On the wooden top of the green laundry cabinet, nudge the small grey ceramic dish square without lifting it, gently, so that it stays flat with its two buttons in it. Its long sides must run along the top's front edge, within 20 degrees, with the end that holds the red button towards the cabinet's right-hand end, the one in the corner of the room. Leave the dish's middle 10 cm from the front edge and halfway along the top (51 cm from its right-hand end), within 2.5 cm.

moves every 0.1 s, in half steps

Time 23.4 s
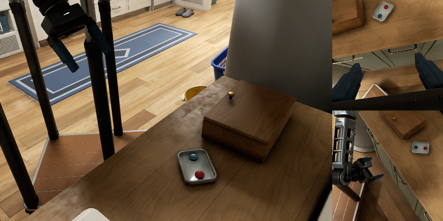C536 R455579415556575465439509421094e504513463

R499498501
R509500495
R525502483
R545510470500500503500
R560516459498502504495
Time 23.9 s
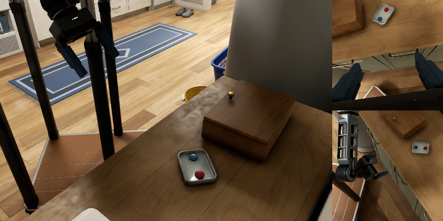C536 R463581410555576465439508421090e508513464

R571522450498502504500
R574526447500502503495
R576530447498502504500
R576532447498502504496
R576534447498502504500
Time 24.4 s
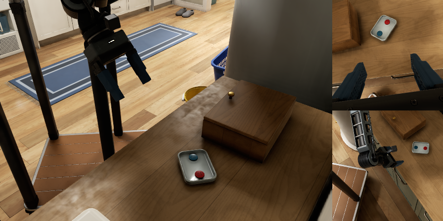C536 R484589395552577464437506422080e522519467

R575536449498502504495
R575538449498502504500
R573540450498504504500
R571542450498504504500
R571544450498502504500
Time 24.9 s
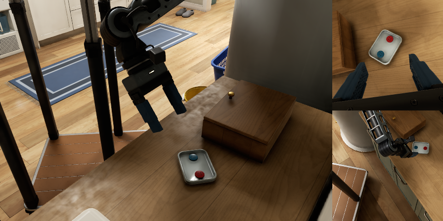C536 R505601381548579462436503424075e531528469

R568542453498502504500
R563540457498502504500
R551532464498502504500
R537524472
R522512483
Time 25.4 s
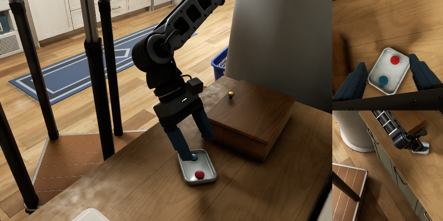C536 R520611370545581462435500424075e533537469

R506504495
hold
hold
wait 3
R494492503
hold
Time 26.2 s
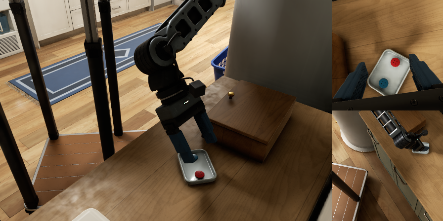C536 R520612370545580461435500424075e533538469

hold
R497496503
hold
hold
R506498492
R518504478
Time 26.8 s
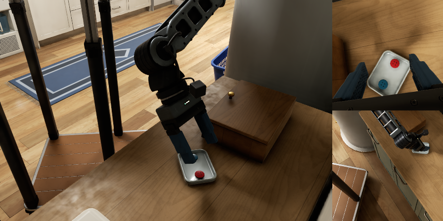C536 R521612369545580461435500424075e533538469

R527518470
R530532465
R524540470499502501500
R512540484
R500532497
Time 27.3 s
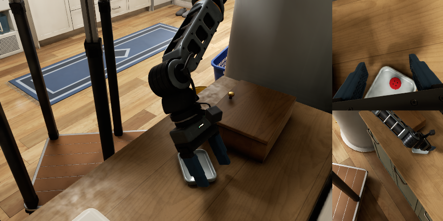C536 R528622362544581461434500425075e528547466

R490522507500500500500
R487508509
R482500510500502500500
R478496506500508500500
R473496497500516500500e501492499
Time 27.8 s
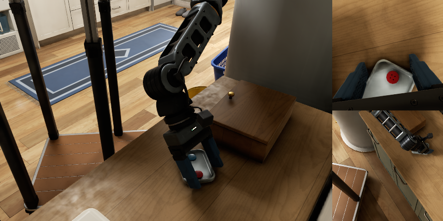C536 R524624363542581460431500428075e528549466

R465496491500522500500e499492499
R458496489500526500500e499496499
R454496491500528500500
R449498492500530500500
R446494494499532501500
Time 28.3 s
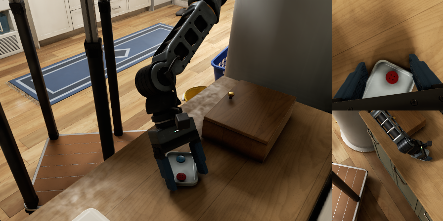C536 R512624360531581450415500448075e528547466

R446494497499532501500
R449496500500532500500
R449496503500532500500
R450496507500532500500
R450496510500530500500
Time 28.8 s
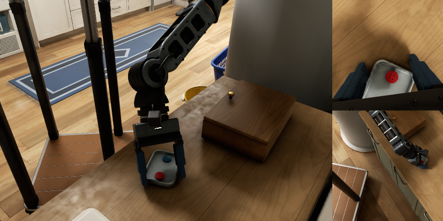C536 R498624360514581443403500476075e530547467

R451496512499528501500
R455496513499528501500
R463496512500524500500
R468496513500520500500e506492503
R480496510500512500500
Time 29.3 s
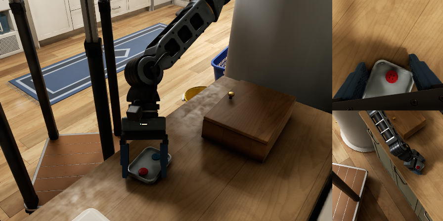C536 R488624363501581441400500498075e532546468

hold
hold
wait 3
R500498500
hold
hold
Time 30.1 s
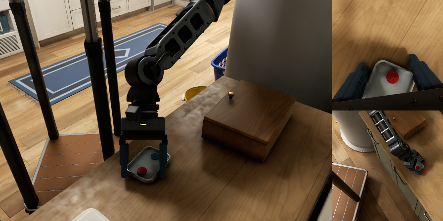C536 R488624363501581441400500498075e532546468

R499492501
R497478497
R497460494500500500508
R497440503
R498426515500502500517
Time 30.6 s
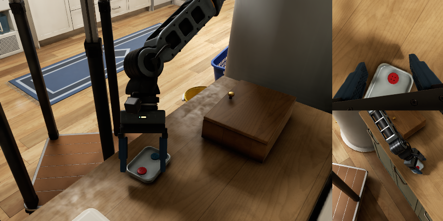C536 R488617362501581441400500498076e533542469

R500420535
R497424551500500500509e538438527
R498434561e538442530
R498446564e538450533
R498460558e531462529
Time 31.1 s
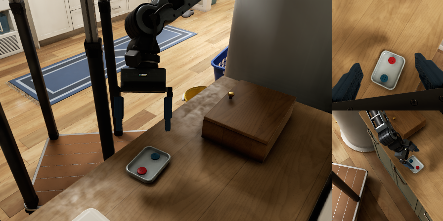C536 R488599376501581441400500499094e543527476

R498470545e523472522
R497484527e511484512
hold
hold
hold
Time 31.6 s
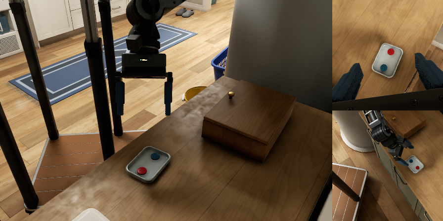C536 R488595382501581441400500499094e546523479

hold
hold
R496496501
hold
hold
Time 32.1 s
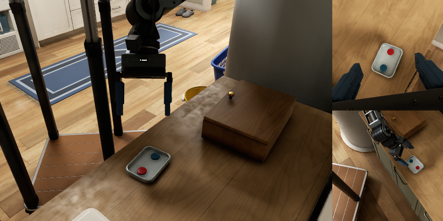C536 R488595382500581441400500499094e546523479

hold
hold
hold
hold
hold
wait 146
done
